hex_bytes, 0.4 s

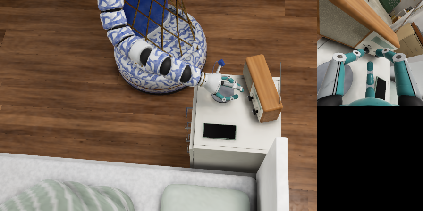R 198 1490 739, 90 41 -15, -6 -23 -97, 32, tips 0 -24 146, 21 12 147, -21 12 146. Camera 1585, -8 91 42, 100 9 0

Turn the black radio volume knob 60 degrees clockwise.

7907DB82D800800800C5C800800800800800800800800800
